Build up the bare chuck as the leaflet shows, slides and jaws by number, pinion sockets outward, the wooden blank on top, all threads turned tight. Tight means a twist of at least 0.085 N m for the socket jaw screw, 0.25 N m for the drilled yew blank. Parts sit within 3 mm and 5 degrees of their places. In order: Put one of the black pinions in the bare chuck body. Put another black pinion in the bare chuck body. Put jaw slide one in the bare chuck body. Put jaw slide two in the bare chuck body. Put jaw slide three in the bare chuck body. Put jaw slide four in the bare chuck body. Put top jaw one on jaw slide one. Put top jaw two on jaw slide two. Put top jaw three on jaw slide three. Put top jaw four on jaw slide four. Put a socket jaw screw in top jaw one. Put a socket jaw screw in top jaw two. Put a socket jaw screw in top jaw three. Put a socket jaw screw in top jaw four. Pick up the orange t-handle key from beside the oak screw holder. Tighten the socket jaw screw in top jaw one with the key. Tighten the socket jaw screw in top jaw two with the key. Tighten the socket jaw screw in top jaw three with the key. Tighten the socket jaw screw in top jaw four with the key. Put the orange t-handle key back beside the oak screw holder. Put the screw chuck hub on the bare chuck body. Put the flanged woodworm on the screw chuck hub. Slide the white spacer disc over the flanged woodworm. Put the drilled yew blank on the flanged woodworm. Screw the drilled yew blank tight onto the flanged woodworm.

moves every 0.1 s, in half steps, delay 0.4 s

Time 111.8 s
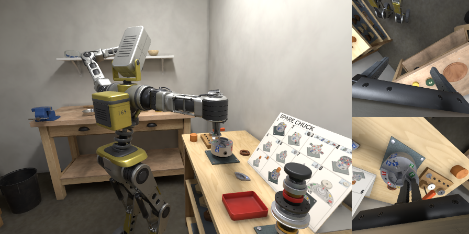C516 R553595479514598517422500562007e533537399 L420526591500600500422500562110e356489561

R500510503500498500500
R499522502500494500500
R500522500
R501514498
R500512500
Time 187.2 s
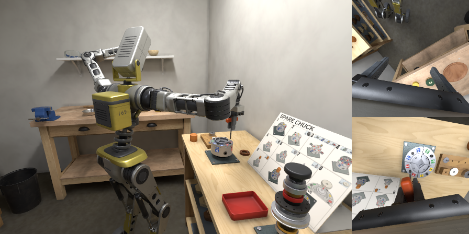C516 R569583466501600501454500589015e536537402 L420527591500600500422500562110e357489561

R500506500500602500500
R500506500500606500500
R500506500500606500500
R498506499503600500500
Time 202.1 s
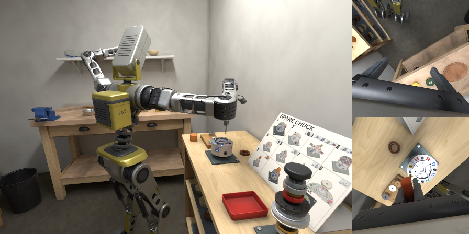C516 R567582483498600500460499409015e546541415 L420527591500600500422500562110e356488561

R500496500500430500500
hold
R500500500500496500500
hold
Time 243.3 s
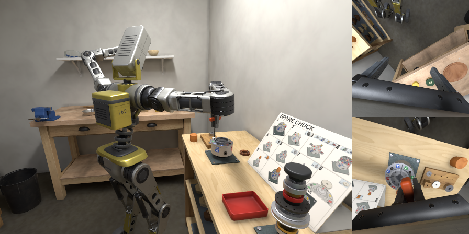C516 R551585481502600501437500577015e542535409 L420527591500600500422500562110e356488561

R498496499500384500500
R500496500500384500500
R498494499500382500500
R498494499500382500500
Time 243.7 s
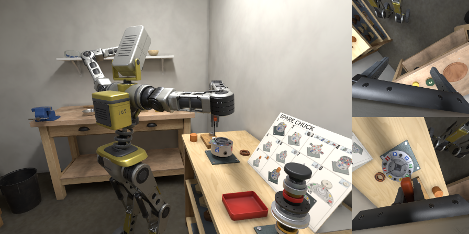C516 R551584481500600502400500503015e541535409 L420527591500600500422500562110e356488561

R498496499500382503500
R501496498499382502500
R501496498500390500500
R500496500500430500500
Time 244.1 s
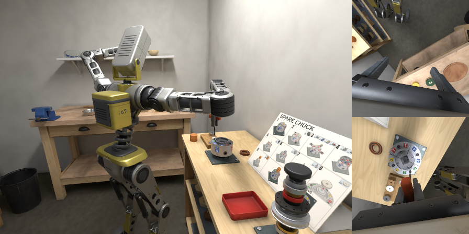C516 R551582481498600501441499420015e542537410 L420527591500600500422500562110e356488561

R500498500500472500500
R500500500
hold
R500504500
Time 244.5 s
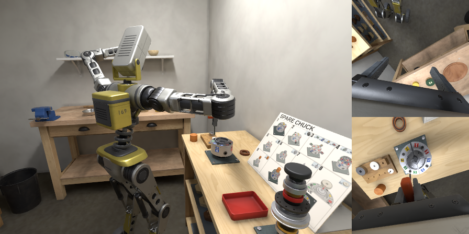C516 R551582481497600499509499400015e543539411 L420527591500600500422500562110e356488561

R500524500
R500542500502500501500
R500538500
R500522500500508500500
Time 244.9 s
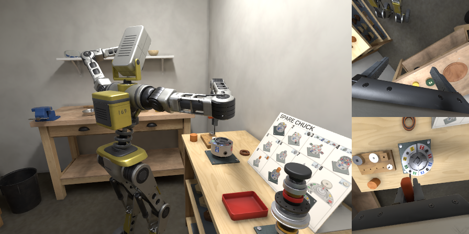C516 R551581481497600498522499402015e543539411 L420527591500600500422500562110e356488561

R500508500501550498500
R500506500500594500500
R502506501500618500500
R502506501499622502500
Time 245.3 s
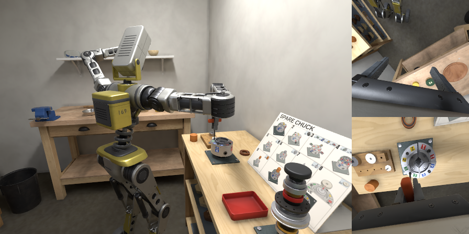C516 R551588481497600499522500402015e542538410 L420527591500600500422500562110e356488561

R502506501500622500500
R502506501500624500500e500498497
R502506501500624500500
R503506503500624500500
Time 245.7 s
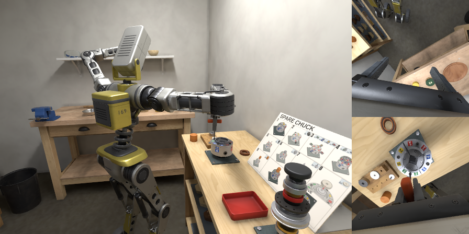C516 R551588481497600501456500410015e542535409 L420527591500600500422500562110e356488561

R503506503500622500500
R504506501500622500500
R503506500500624500500
R503506500500624500500
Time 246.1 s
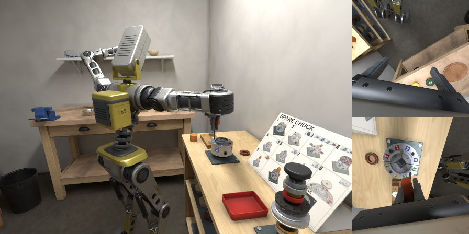C516 R551588481499600503403500477015e541534408 L420527591500600500422500562110e356488561

R503506500501624498500
R503506500501624498500
R503506500500622500500
R503506500500622500500
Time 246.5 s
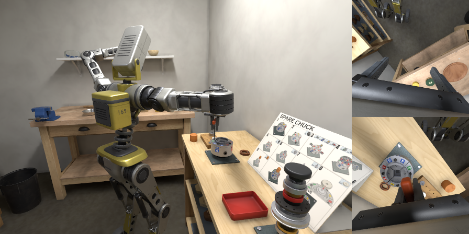C516 R551588481501600502414500552015e541534408 L420527591500600500422500562110e356488561

R503506500500624500500
R503506500501624498500
R503506500500624497500
R501504498498616499500
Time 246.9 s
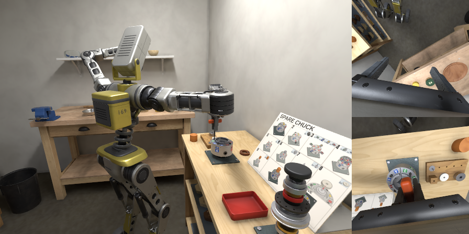C516 R551588481502600500486500599015e542535409 L420527591500600500422500562110e356488561

R503498500500574500500
R502492501501520498500
R502488501501458498500
R500490503501410498500
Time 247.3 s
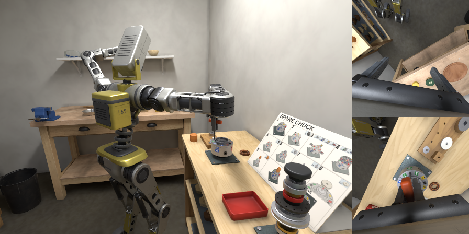C516 R551588480502600498575500566015e543538410 L420527591500600500422500562110e356488561

R499494502500388500500
R500494500500384500500
R502494501500382500500
R500494503500382500500
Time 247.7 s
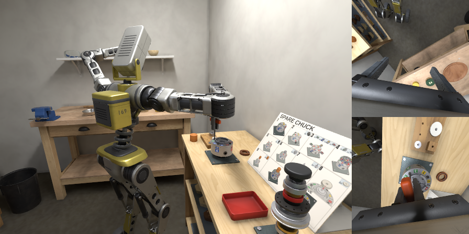C516 R551587480502600498580500559015e543538410 L420526591500600500422500562110e356488561

R499496502500382500500
R499496502500382500500
R499494502500382500500
R499494502500382500500
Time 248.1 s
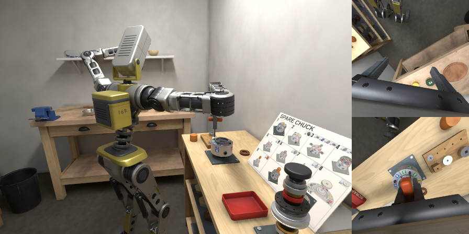C516 R552586481503600500510499599015e542536409 L420526591500600500422500562110e356488561

R500494500500382500500
R497494500500382500500
R497494500500384500500
R498496499500382500500
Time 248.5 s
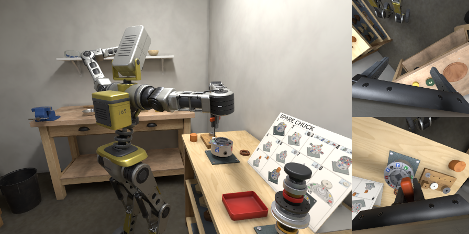C516 R551585481502600502431499573015e541535408 L420527591500600500422500562110e356488561

R498496499500382500500
R498496499500382500500
R500494500500382500500
R501494498500382500500
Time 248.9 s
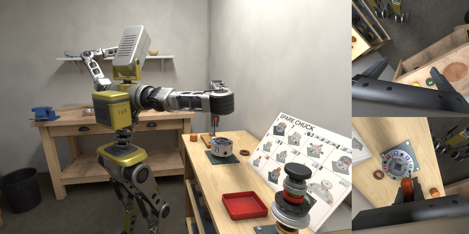C516 R551584481499600503400499496015e541535408 L420527591500600500422500562110e356488561

R498494499501382498500
R498496499501390498500
R500498500500430500500
hold
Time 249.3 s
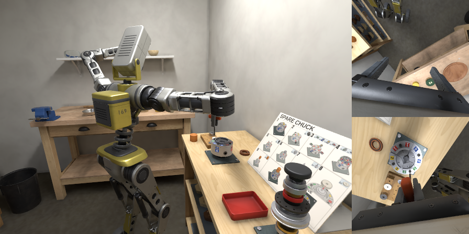C516 R551583481497600501438499421015e542536409 L420527591500600500422500562110e356488561

R500500500500496500500
hold
hold
R501522498
